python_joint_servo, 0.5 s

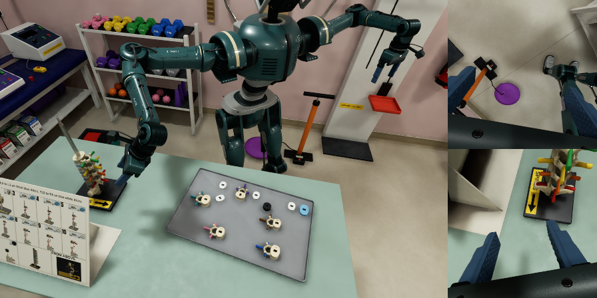R joints 57 105 -75 100 59 -89 -71, 228 -694 226, -28 -57 -77, -94 33 10, 58. L joints 62 104 -51 117 101 -97 16, 293 469 313, 1 0 -100, 0 -100 0, 110. Torso joints 445. Base. Camera 820 -665 840, -61 36 -70, 49 87 2
right.servo_j([0.994, 1.832, -1.302, 1.749, 1.034, -1.554, -1.242])
right.gripper.move(0.058)
left.servo_j([1.087, 1.823, -0.895, 2.051, 1.769, -1.688, 0.285])
left.gripper.move(0.110)
torso.move(0.445)
base.move(0.000, 0.000, 0.000)

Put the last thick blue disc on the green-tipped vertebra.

right.servo_j([0.979, 1.464, -1.364, 1.738, 0.937, -1.181, -1.744])
left.servo_j([1.086, 1.824, -0.898, 2.051, 1.768, -1.685, 0.284])
torso.move(0.446)
